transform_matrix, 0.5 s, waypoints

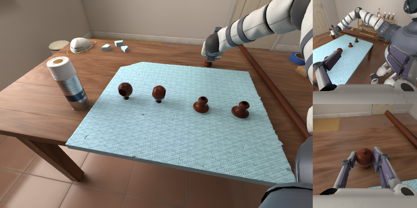R 530 -652 62, 48 -67 -56, -81 -59 1, 44. L 320 66 315, -34 -91 -25, -94 33 9, 120. Camera 123 -46 404, 58 -40 -71, -57 -82 0
right matrix: 0.332 -0.810 0.483 0.530 -0.450 -0.586 -0.673 -0.652 0.829 0.006 -0.559 0.062; gripper: 0.044
left matrix: -0.001 -0.942 -0.337 0.320 -0.262 0.325 -0.909 0.066 0.965 0.087 -0.247 0.315; gripper: 0.120

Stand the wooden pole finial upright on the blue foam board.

right matrix: 0.337 -0.801 0.494 0.529 -0.445 -0.598 -0.666 -0.638 0.830 0.005 -0.558 0.101; gripper: 0.035
left matrix: -0.001 -0.942 -0.337 0.320 -0.262 0.325 -0.909 0.066 0.965 0.088 -0.247 0.315
